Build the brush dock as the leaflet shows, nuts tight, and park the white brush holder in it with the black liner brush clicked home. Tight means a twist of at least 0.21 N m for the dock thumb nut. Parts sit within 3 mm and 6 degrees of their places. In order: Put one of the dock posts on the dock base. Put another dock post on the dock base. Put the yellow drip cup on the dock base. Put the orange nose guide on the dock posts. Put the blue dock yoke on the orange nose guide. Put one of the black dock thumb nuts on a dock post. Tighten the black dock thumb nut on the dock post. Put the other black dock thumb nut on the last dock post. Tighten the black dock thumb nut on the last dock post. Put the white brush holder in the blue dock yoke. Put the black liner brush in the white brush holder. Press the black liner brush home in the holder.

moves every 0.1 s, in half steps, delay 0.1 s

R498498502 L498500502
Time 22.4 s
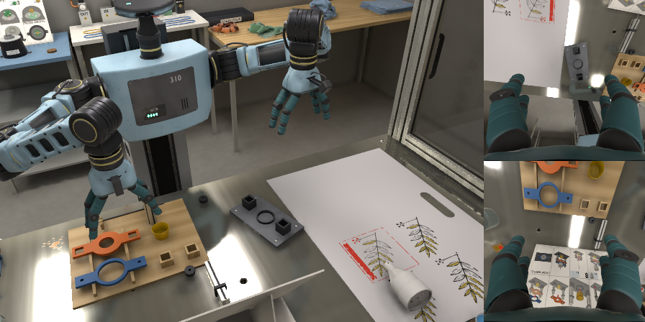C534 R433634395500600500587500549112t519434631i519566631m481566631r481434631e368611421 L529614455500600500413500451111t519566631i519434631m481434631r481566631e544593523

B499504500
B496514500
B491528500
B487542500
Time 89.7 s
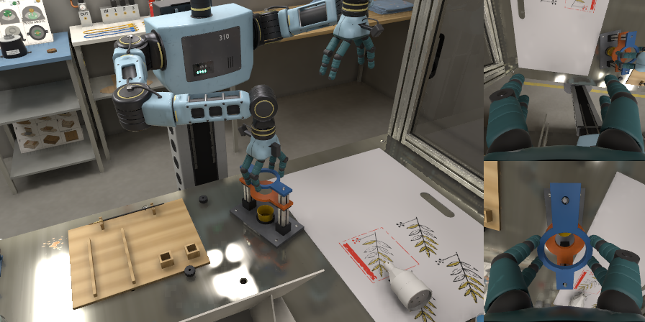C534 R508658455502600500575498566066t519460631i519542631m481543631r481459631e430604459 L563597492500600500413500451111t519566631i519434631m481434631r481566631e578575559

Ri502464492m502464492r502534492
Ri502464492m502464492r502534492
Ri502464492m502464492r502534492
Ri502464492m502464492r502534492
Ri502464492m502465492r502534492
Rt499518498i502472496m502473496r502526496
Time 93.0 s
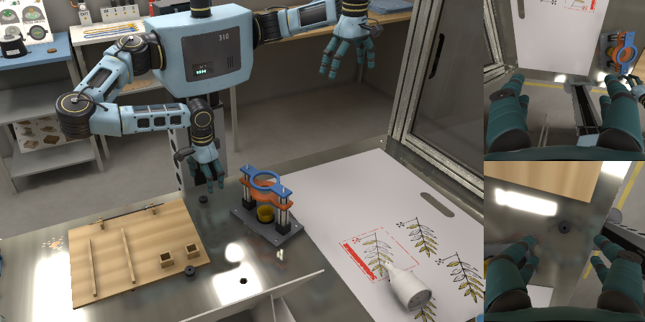C534 R465680481500600501439499579084t519450631i519550631m481551631r481450631e392611462 L563597491500600500413500451111t519566631i519434631m481434631r481566631e578575559

hold
hold
R500500502
hold
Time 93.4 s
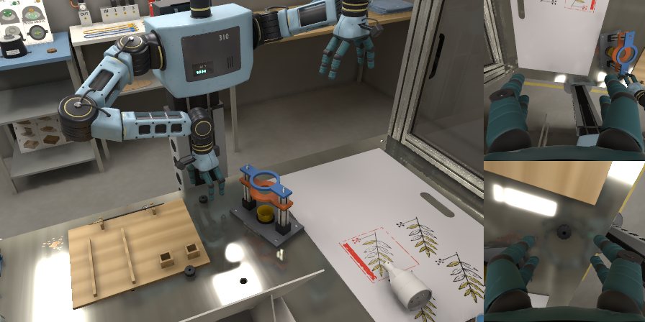C534 R465684482500600501438499578084t519450631i519550631m481551631r481450631e393612462 L563597492500600500413500451111t519566631i519434631m481434631r481566631e578575559

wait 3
R500500502
hold
hold
R500516502t500513501i500489500m500489500r500511500
R502532502i500488500
R500546504t500512500i500489500m500489500r500511500
R500548502498502498500t500511500i500489500m500489500r500511500
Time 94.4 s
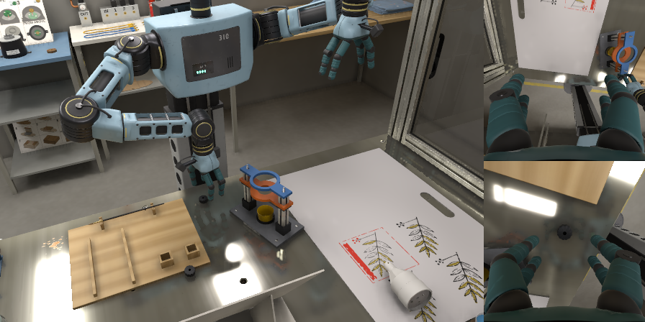C534 R465687482500600501438499578065t519461632i519542631m481542631r481458632e394614463 L563597492500600500413500451111t519566631i519434631m481434631r481566631e578575559

R498540502t500504500i500490500m500489500r500511500
R500530502t500505500i500495500m500495500r500504500
R498518502t500503500i500495500m500495500r500505500
Rt500509498i500490498m500490498r500510498
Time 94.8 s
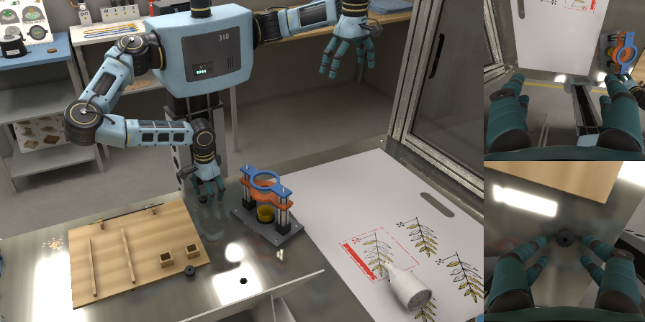C534 R465693482500600500438500579050t519467632i519533631m481533631r481467632e394616463 L563597492500600500413500451111t519566631i519434631m481434631r481566631e578575559

Rt500502500i500497500m500497500r500503500
hold
Rr500497500
Ri500502500
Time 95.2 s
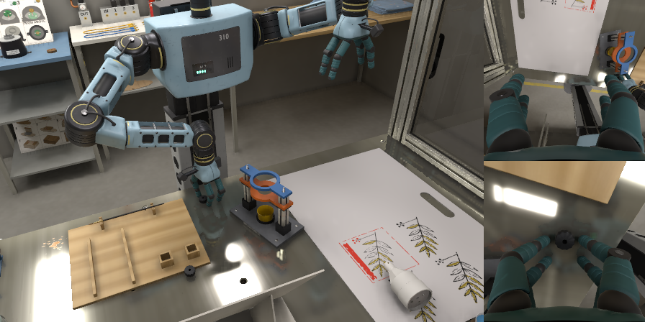C534 R465694482501600500438500579042t519471631i519529631m481529631r481471631e394617463 L563597492500600500413500451111t519566631i519434631m481434631r481566631e578575559

Rt500513500i500488500m500488500r500512500
Rr500512500
Rt500509500i500488500m500488500r500512500
Rt500504500
Rt500507497i500490496m500492497r500508497
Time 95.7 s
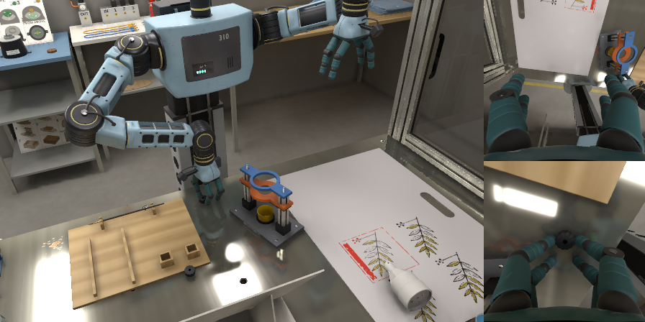C534 R465694482501600500438500579024t519481632i519521632m481519631r481481631e394617463 L563597492500600500413500451111t519566631i519434631m481434631r481566631e578575559

Rt500518492i500476489m500479490r500521490
R500486502t500522489i500469484m500474485r500526486
R500464502t500518492i500473487m500483491r500517491
R500434502500490500500t500515494i500474488m500491495r500509495
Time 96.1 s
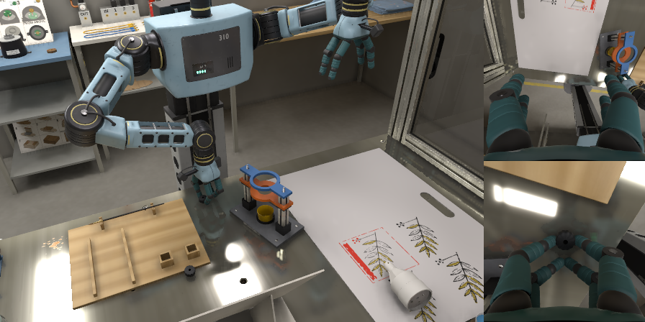C534 R465693482501600500438500579021t519483630i519520631m481505626r481494626e394616463 L563597491500600500413500451111t519566631i519434631m481434631r481566631e578575559

R500404502500474500500i500475489m500492496r500508496
R504380498500452500500t500514495
R510364493500430502500e503434484
R523364484500416502500
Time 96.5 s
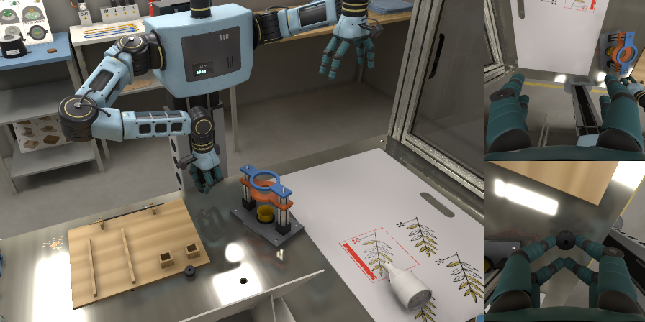C534 R466678482501600500427501568021t519483630i519520631m481506626r481494626e392609462 L563597492500600500413500451111t519566631i519434631m481434631r481566631e578575559

R538374473500408502500m500492496r500508496
R555392460500406502500
R571412451500406500500t500514495i500476490m500493497r500507497
R580432443500406500500
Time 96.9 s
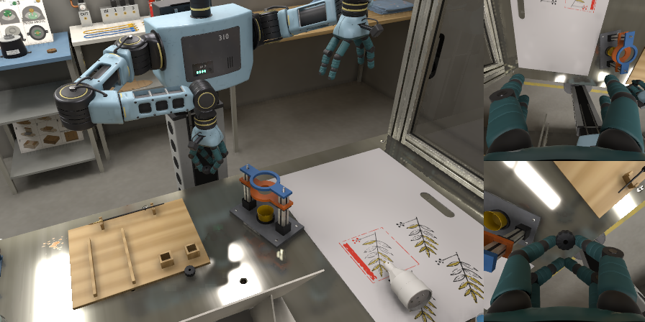C534 R472659477500600500403500525021t519483631i519520631m481506626r481494626e399601459 L563597492500600500413500451111t519566631i519434631m481434631r481566631e578575559

R588448438500406500500
R592460434500406498500t500513495i500477490r500506497
R596466431500406498500i500478491m500494497
R599470427500406498500t500512496m500495497r500505498
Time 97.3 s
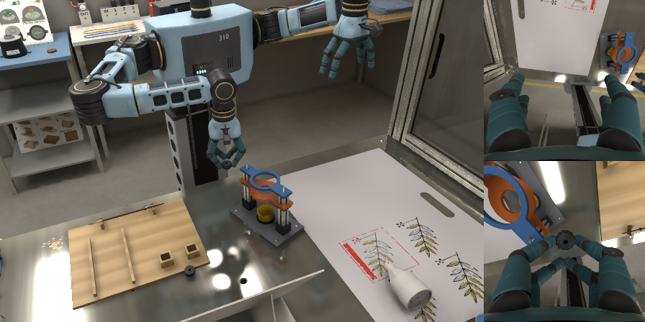C534 R486651467500600501404500474021t519483631i519520631m481506627r481494627e412598457 L563597492500600500413500451111t519566631i519434631m481434631r481566631e578575559

R605474425498408498500i500479491
R605478425498416496500
R597486429498430496500
R582500440498446496500
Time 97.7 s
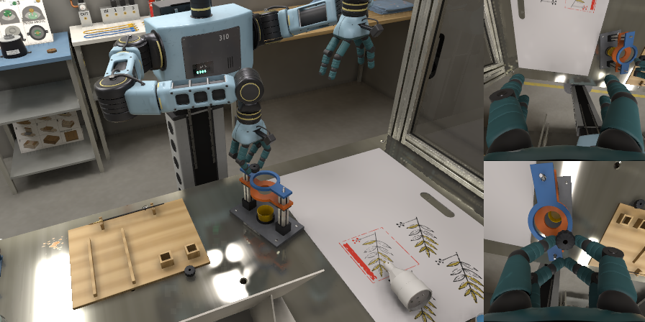C534 R500647456500600501424501435021t519483631i519520631m481506627r481494627e424596457 L563597492500600500413500451111t519566631i519434631m481434631r481566631e578575559

R559516456498462496500
R536524472498476498500
R517518485
R506510494
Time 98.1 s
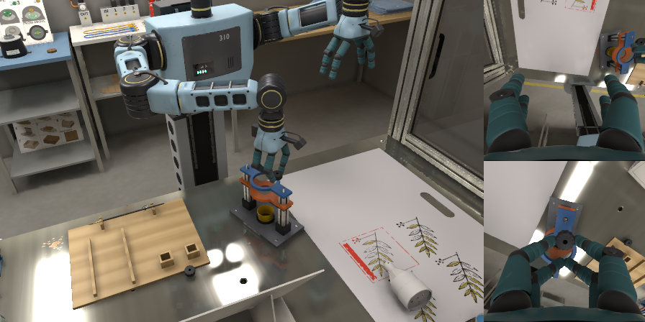C534 R512648448500600502443502418021t519483631i519520631m481506627r481494627e436596460 L564597492500600500413500451111t519566631i519434631m481434631r481566631e578575559

hold
R498500502498500498500
R498500502
hold
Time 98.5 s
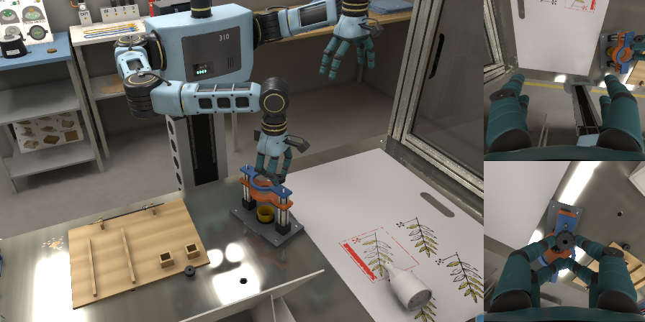C534 R513649447501600501445501417021t519483631i519520631m481506627r481494627e437597460 L563597492500600500413500451111t519566631i519434631m481434631r481566631e578575559

R498500500
R506506494
R513514489500500498500
R515516489
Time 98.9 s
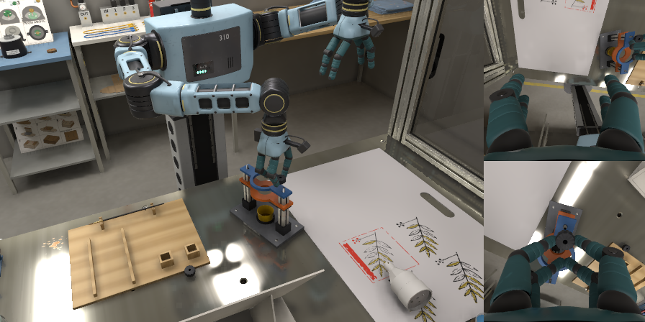C534 R514650446501600501445501416021t519483631i519520631m481506627r481494627e437597461 L563597492500600500413500451111t519566631i519434631m481434631r481566631e578575559

R510514493
R502510498
R498508500
R496508502
